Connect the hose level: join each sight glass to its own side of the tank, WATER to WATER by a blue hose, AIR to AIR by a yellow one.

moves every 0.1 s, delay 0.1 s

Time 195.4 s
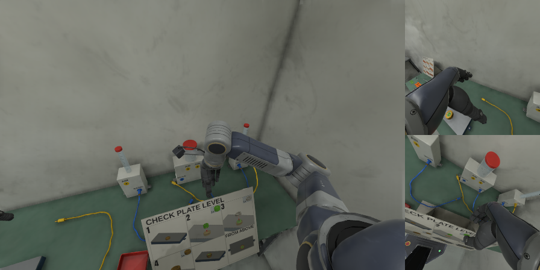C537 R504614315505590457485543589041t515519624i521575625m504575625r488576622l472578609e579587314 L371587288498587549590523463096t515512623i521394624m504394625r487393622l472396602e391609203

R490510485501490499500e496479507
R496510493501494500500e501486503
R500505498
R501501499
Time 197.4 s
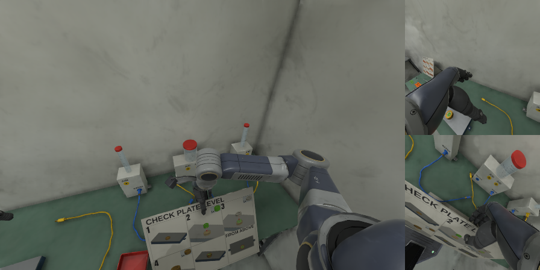C537 R500630309512591460473542587033t515522625i521571625m504571625r488571622l472574609e579584315 L371587288498587549590523463096t515512623i521394624m504394625r487393622l472396602e390609203

Rt500504500i500495500m500495500r500494500l500495500
Rt500505500i500495500m500495500r500494500l500495500
Rt499505500i500495500m500495500r500494500l500495500
Rt499505500i500495500m500495500r500494500l500495500
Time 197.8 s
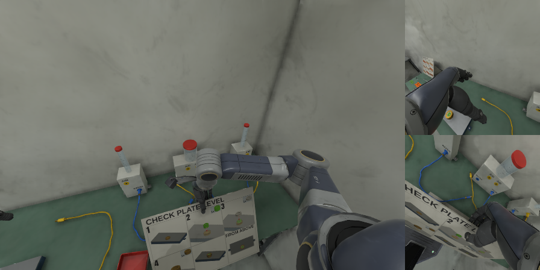C537 R500630309512591460473542587022t516528625i521565625m504565625r488564622l472567609e579584315 L371587288498587549590523463096t515512623i521394624m504394625r487393622l472396602e390609203

Rt500505500i500495500m500495500r500494500l500494500
Rt500505500i500495500m500495500r500494500l500494500
Rt500505500i500495500m500495500r500494500l501494500
Rt500505500i500495500m500495500r500494499l501494500
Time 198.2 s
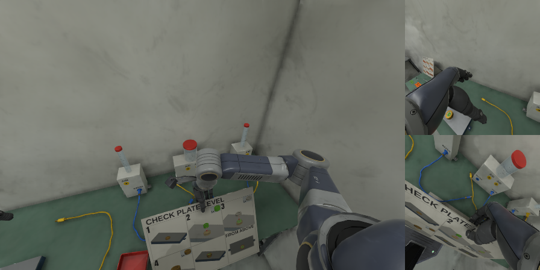C537 R500630309512591460473542587009t515534625i521558626m504558625r488556622l472560609e579584315 L371587288498587549590523463096t515512623i521394624m504394625r487393622l472396602e390609203

Rt500505500i500494500m500495500l500494500
Rt500505500i500494500m500495500r500499500
Rt501509497i500496498m500499499r500498499l500496500
Rt503524489i499490494m501496496r501496498
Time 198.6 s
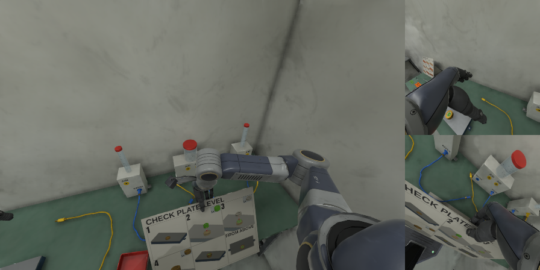C537 R500630309512591460473542587000t515537625i521553626m504553626r487553622l472554610e579584315 L371587288498587549590523463096t515512623i521394624m504394625r487393622l472396602e390609203

Rt505536479i498483490m501492494r501494497l501497499
Rt505538478i498481490m501490495l502497499
Ri498479489l502496499
Ri497479489l501497499
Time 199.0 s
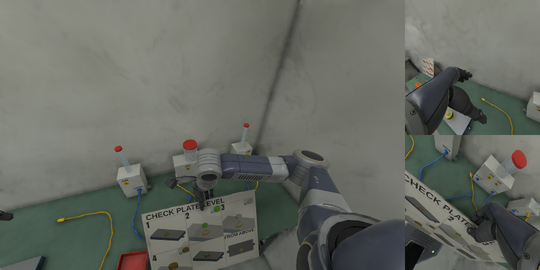C537 R500630309512591459473542586000t516541623i522553625m505553624r487552621l472552610e579584315 L371587288498587549590523463096t515512623i521394624m504394625r487393622l472396602e390609203

hold
Rl502497499
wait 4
R501499499
hold
hold
R503496495e500495501
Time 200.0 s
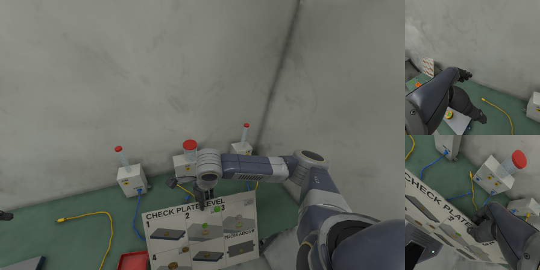C537 R500630309512591459473542586000t516541623i521553625m505553624r487552621l472551610e579584315 L371587288498587549590523463096t515512623i521394624m504394625r487393622l472396602e390609203

R504493489500499500500e501494501
R506490482500497500500t504535480r501494497l503498499
R507486477500497499500
R508483480500497499500
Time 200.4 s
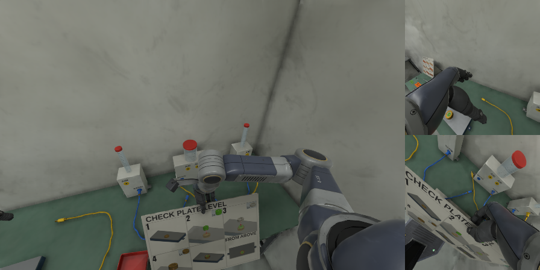C537 R502628305513591460471542586000t516541623i521553625m505552624r488551621l473550609e580583315 L371587288498587549590523463096t515512623i521394624m504394625r487393622l472396602e391609202

R510483487r501496498l499500500e505484501
R518489497500499500500e521479494
R527496505500499500500r500498499e532487484
R531499508e536497478
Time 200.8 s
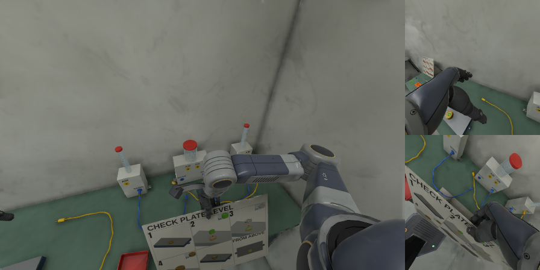C537 R507622300514591461469542585000t516541624i521553625m505552624r488549620l474549609e584577314 L371588288498587549590523463096t515512623i521394624m504394625r487393622l472396602e391609202

R531499509e534500475
R531499509e531500473
R530499508e528499472
R529499508
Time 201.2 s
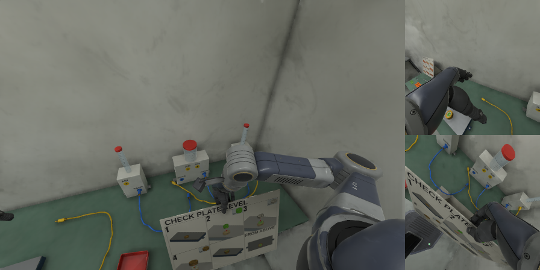C537 R520622304514591461468542585000t516541624i521553625m505552624r488550620l473549609e599576303 L371587288498587549590523463096t515512623i521394624m504394625r487393622l472396602e390609202

R530499509
R530499509
R530499508
R530499508500499499500
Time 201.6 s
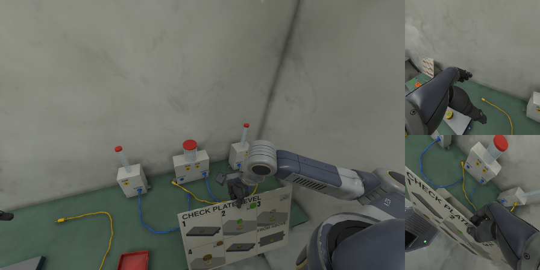C537 R533622308514591461468542585000t516541624i521553625m505552624r488550620l473549609e611577289 L371587288498587549590523463096t515512623i521394624m504394625r487393622l472396602e390609203

R530499508e514498472
R529499508e512498473
R529499508e511497474
R530499509
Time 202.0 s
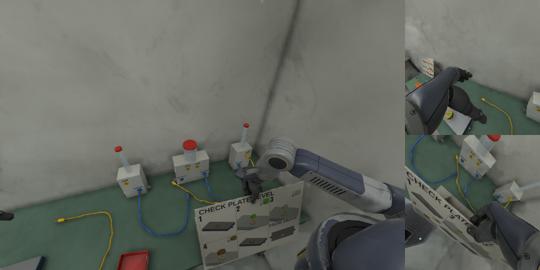C537 R547622312515591461468542585000t516541624i521553625m505552624r488550620l473549609e617577275 L371587288498587549590523463096t515512623i521394624m504394625r487393622l472396602e390609203

R530498509e505508478
R529498508
R528500508
R521505507
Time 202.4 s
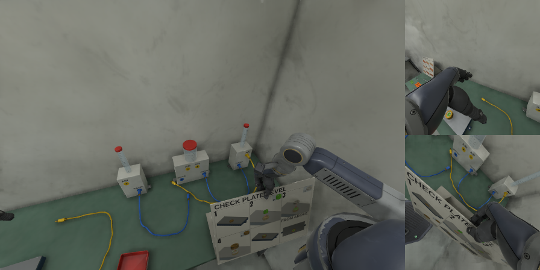C537 R558622316515591461468542585000t516541624i521553625m505552624r488550620l473549609e620579265 L371587288498587549590523463096t515512623i521394624m504394625r487393622l472396602e390609203

R512509507t502535480r501497499
R503511512500499500500
R496510517
R493509518
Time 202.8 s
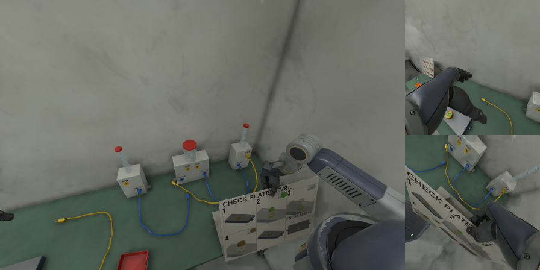C537 R566626321515591461467542585000t516541624i521553625m505552624r488550621l473549609e619582263 L370587288498587549590523463096t515512623i521394624m504394625r487393622l472396602e390609203

R494508516
R496506511
R497504506
R499502502
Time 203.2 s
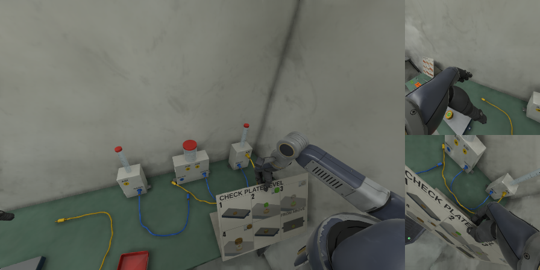C537 R564630328516590460467543584000t516541624i521553625m505552624r488551621l473550609e617583270 L371587288498587549590523463096t515512623i521394624m504394625r487393622l472396602e391609202

Re501497501
Ri498480490r501495498l501498499
hold
R500499499
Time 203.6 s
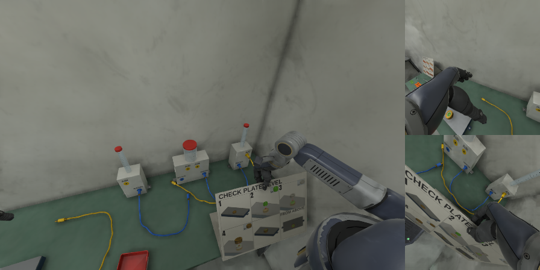C537 R563630330516591461467542584000t516541623i521553625m505552624r488551621l473550609e617582271 L371587288498587549590523463096t515512623i521394624m504394625r487393622l472396602e390609203

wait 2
Rl502498499
Rt502530485i498482492m499492496r500496498
R500500499t500513495i499492497m500497498r500498499l501499500
Rt500499500i499500500m501500500r500501500l499500500
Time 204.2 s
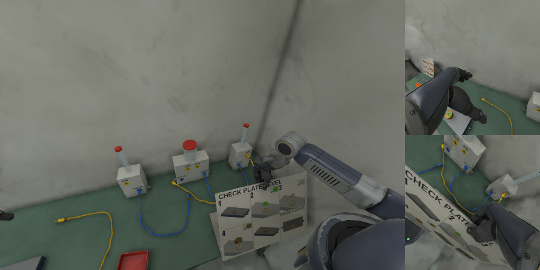C537 R563630330515591461467542584000t516540624i523553625m504552624r488551621l474550609e617582271 L371587288498587549590523463096t515512623i521394624m504394625r487393622l472396602e390609203

Rt500499500i498502500m501502500r500502500l499502500
Rt500498500i500503500m500503500r500503500
Rt500497500i500504500m500504500r500504500l500505500
Rt499490500i500511500m500511500r500512500l500517500
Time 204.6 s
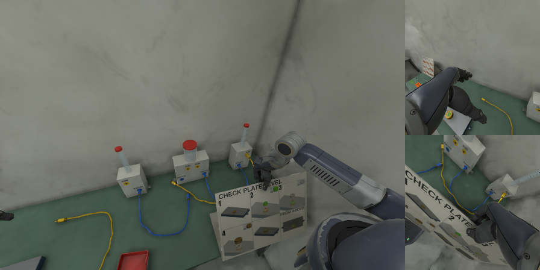C537 R563630330516591461467542584003t516538624i521556625m505555625r488553621l473552609e617582271 L371587288498587549590523463096t515512623i521394624m504394625r487393622l472396602e390609203

Rt499489500i500511500m500511501r500509500
Ri500509499m499508500r500510500
Ri500503500l500504500
Rm499501500
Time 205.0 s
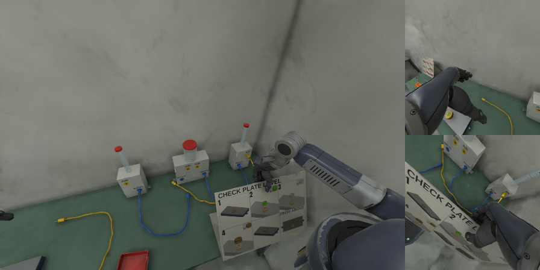C537 R563630330516591461467542584025t515527624i521568625m505566625r488566621l473568609e617582271 L371587288498587549590523463096t515512623i521394624m504394625r487393622l472396602e390609203

R500497500l500501500
R499493501
R498487503
R498481505
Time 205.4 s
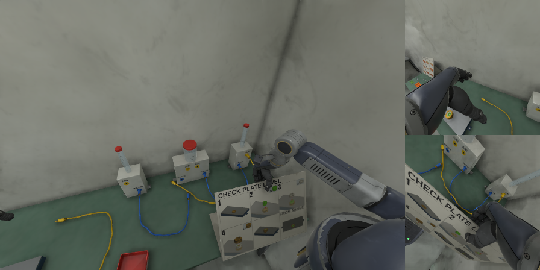C537 R563629330516591461467542584026t515526624i521568625m504567625r488568621l473569609e617582272 L371587288498587549590523463096t515512623i521394624m504394625r487393622l472396602e390609203

R500479499
R503479490
R506480481
R507481476e507492482
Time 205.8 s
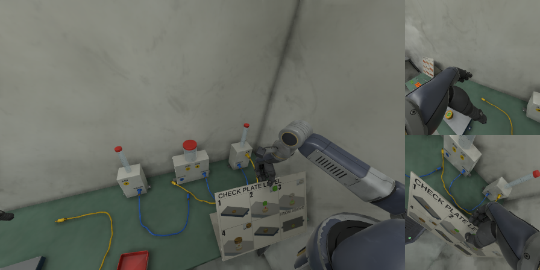C537 R563620329516591461467542584026t515526624i521568625m504567625r488568621l473569609e618578273 L371587288498587549590523463096t515512623i521394624m504394625r487393622l472396602e390609202

R506485479e506493484
R504490486e503495491
R502495493e502497495
hold
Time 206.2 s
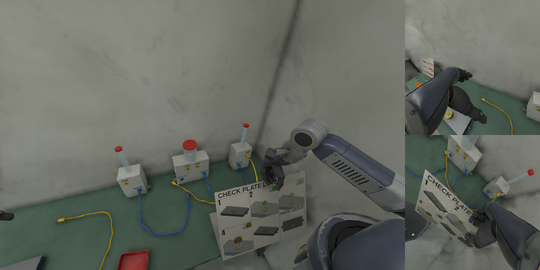C537 R565613321516591461467542585026t515526624i521568625m504567625r488568621l473569609e620575267 L370587288498587549590523463096t515512623i521394624m504394625r487393622l472396602e390609203

hold
hold
R501501506500503500500t500499500i500501500m500502500r500502500l500502500
R501503515501506501500
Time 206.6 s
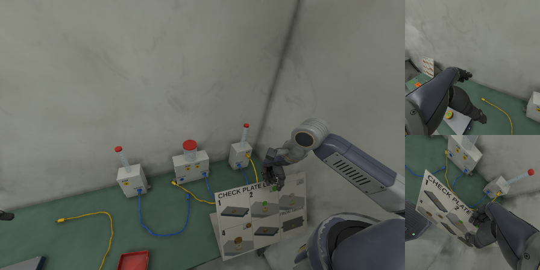C537 R565613321516591461467542584026t515526624i521568625m504567625r488568621l473569609e620575266 L371587288498587549590523463096t515512623i521394624m504394625r487393622l472396602e390609203

R500506525502509502500
R499509532502513504500
R498511532502515505500
R498511528503515505500e495507511
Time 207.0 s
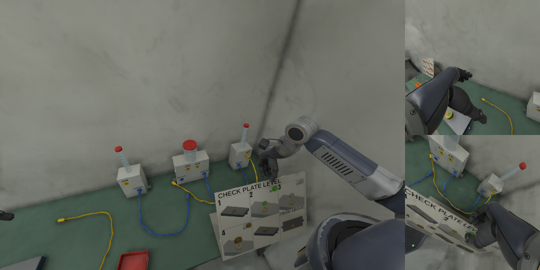C537 R565617334505592461480539590028t515525624i521569625m504569625r488570621l473571609e618577272 L371587288498587549590523463096t515512623i521394624m504394625r487393622l472396602e390609203

R497511524504515505500
R496510523505515506500
R496511523506515506500
R496512522506515505500
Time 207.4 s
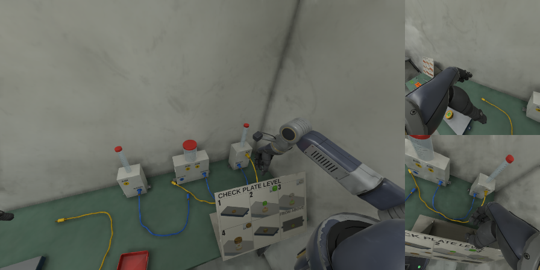C537 R563622346488594467499533594028t515525624i521569625m504569625r488570621l473571609e616581276 L371587288498587549590523463096t515512623i521394624m504394625r487393622l472396602e390609203

R496513521507514505500
R498514520508514505500e496513499
R499515517508515504500
R501515514508515502500
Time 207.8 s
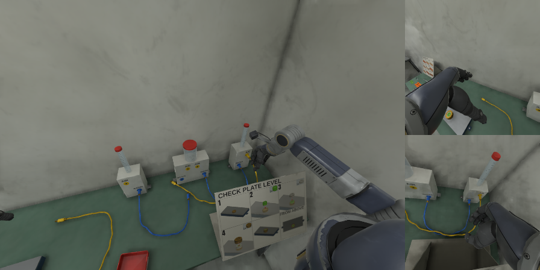C537 R561628356475595481518524595028t515525624i521569625m504569625r488570621l473571609e614588276 L371587288498587549590523463096t515512623i521394624m504394625r487393622l472396602e390609203

R502516511508514501500
R503516508508513501500
R502512505506510500500
R500506503504506500500
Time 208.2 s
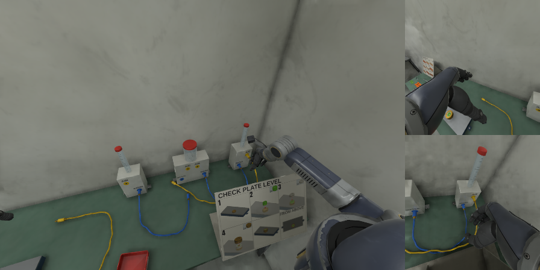C537 R561635361470595496535515592028t515525624i521569625m504569625r488570621l473571609e611595274 L371587288498587549590523463096t515512623i521394624m504394625r487393622l472396602e390609203

hold
R500500499
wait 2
B500502500
B501509500
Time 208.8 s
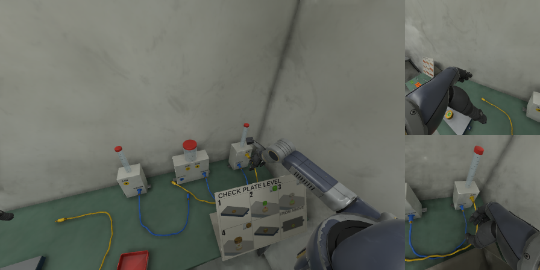C537 R561636362470595501540512591028t515525624i521569625m504569625r488570621l473571609e610597273 L371587288498587549590523463096t515512623i521394624m504394625r487393622l472396602e390609203

B503519500
B504529500
B505537501
B507545501
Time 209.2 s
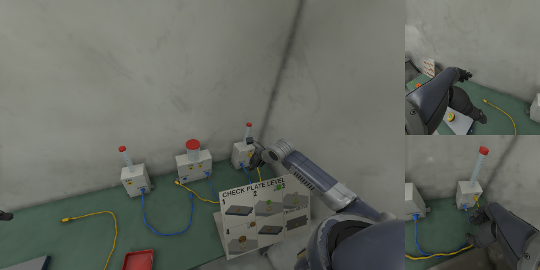C537 R560637362470595500540512591028t515525624i521569625m504569625r488570621l473571609e608597273 L370586288497587549590524463096t515512623i521394624m504394625r487393622l472396602e388609202

B508552501
B508557500
B508560500
B509562501
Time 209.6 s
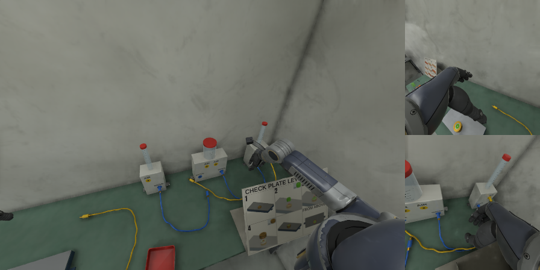C537 R561636362470595500540512591028t515525624i521569625m504569625r488570621l473571609e610597273 L370587288498587549590523463096t515512623i521394624m504394625r487393622l472396602e390609202

B509562501
B508561501
B508559501
B508555501
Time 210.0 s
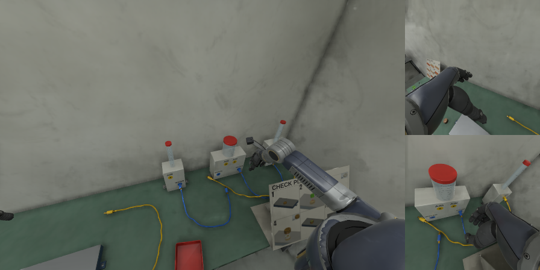C537 R561636362470595501540512591028t515525624i521569625m504569625r488570621l473571609e607597273 L371587288498587549590523463096t515512623i521394624m504394625r487393622l472396602e387609202

B507549500
B506542500
B505534500
B504525501
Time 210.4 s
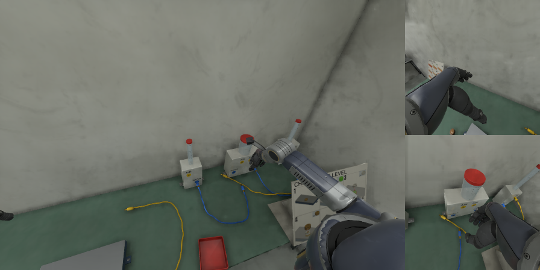C537 R562636362471596501540512591028t515525624i521569625m504569625r488570621l473571609e612597273 L371587288498587549590523463096t515512623i521394624m504394625r487393622l472396602e391609203

B502515501
B500506500
hold
hold
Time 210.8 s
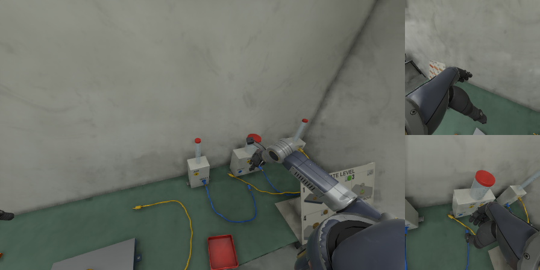C537 R562636362471596501540512591028t515525624i521569625m504569625r488570621l473571609e612597273 L371587288498587549590523463096t515512623i521394624m504394625r487393622l472396602e392609203

hold
hold
hold
hold
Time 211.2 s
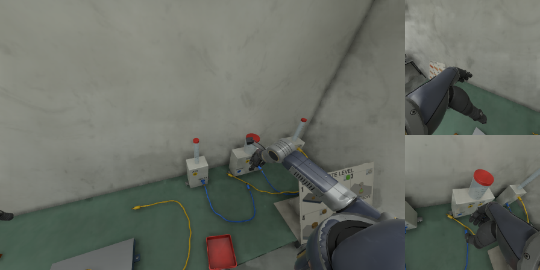C537 R561636362470595500540512591028t515525624i521569625m504569625r488570621l473571609e610597273 L370587288497587549590523463096t515512623i521394624m504394625r487393622l472396602e390609203

hold
hold
R501500499 L501500499
R500504499e500504501 L500504499e500504501
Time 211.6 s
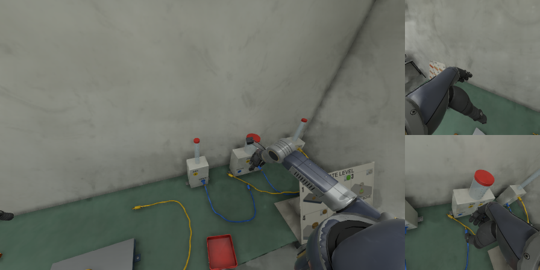C537 R561636362470595500540512591028t515525624i521569625m504569625r488570621l473571609e610597273 L371587288498587549590523463096t515512623i521394624m504394625r487393622l472396602e390609203

R500510499e500511501 L500510499e499511501
R500517499e500518501 L500517499e499517500
R500523499e499522500 L500523499e502523499
R500526499e498524499 L500526499e505526499
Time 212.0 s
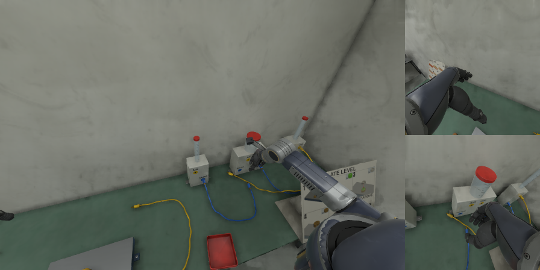C537 R561637362470595500540512591028t515525624i521569625m504569625r488570621l473571609e610597273 L371587288498587549590523463096t515512623i521394624m504394625r487393622l472396602e390609203

R500522499e499522500 L501522499e503523500
R500518499e500519501 L501518498e500519500
R500517499e500518501 L500517498e499518500
R500518499e500519501 L500519499e499519501
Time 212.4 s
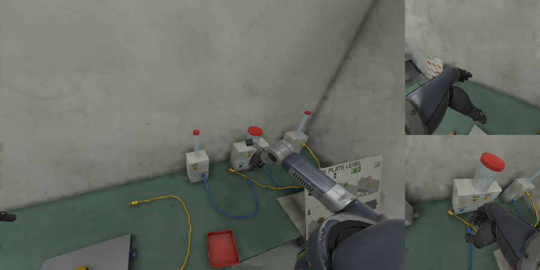C537 R561638362470595500540512591028t515525624i521569625m504569625r488570621l473571609e610598273 L371589288498587549590523463096t515512623i521394624m504394625r487393622l472396602e392610202

R500519499e500520501 L500520499e499520501
R501520499e500520501 L500520499e499520501
R501517499e500519501 L500517499e497517501
R500510499e501514502 L501510499e494511502
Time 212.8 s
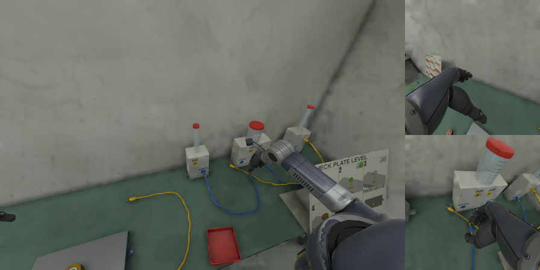C537 R561638362470595500540512591028t515525624i521569625m504569625r488570621l473571609e610598273 L370589288498587549590523463096t515512623i521394624m504394625r487393622l472396602e392610202

R500503499 L501503499
hold
hold
hold
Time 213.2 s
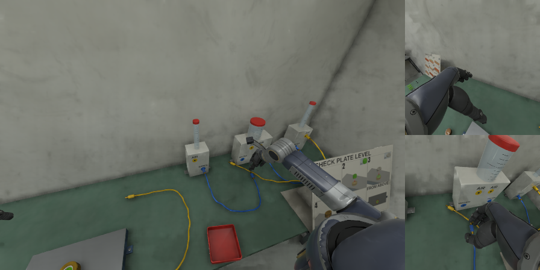C537 R561636362470595501540512591028t515525624i521569625m504569625r488570621l473571609e611597273 L371587288498587549590523463096t515512623i521394624m504394625r487393622l472396602e390608203

hold
Rt500499500i500501500
Rt500494502i499508502m500494497r500498499
Rt500482502i497520502m501482483r500484490l502491498
Rt500471500i495527500m502475464r501474474l505474485
